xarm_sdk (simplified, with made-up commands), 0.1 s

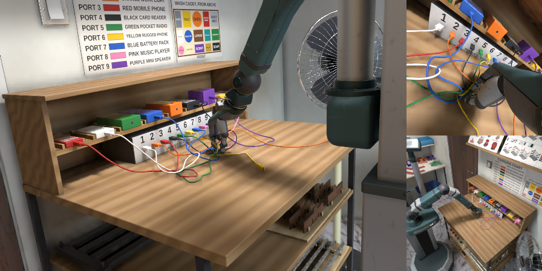R 197 639 803, -8 3 -100, 35 94 0, 10, tips 15 29 125, 15 64 125, 6 44 74. Base. Camera -647 7 1117, 75 61 -25, 61 -79 -8
arm.set_servo_cartesian([196.8, 638.9, 802.5, -180.0, -5.0, 159.6])
arm.set_gripper_position(84)
arm.move_thumb(15.4, 29.2, 124.8)
arm.move_index(15.1, 63.7, 125.2)
arm.move_middle(6.3, 43.8, 74.4)
base.move(0.0, 0.0, 0.0)

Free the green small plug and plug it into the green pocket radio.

arm.set_servo_cartesian([194.7, 638.9, 800.2, -180.0, -5.0, 159.6])
arm.set_gripper_position(75)
arm.move_thumb(15.5, 32.6, 124.3)
arm.move_index(15.5, 61.9, 125.2)
arm.move_middle(6.1, 43.8, 74.4)
base.move(0.1, 0.0, 0.0)
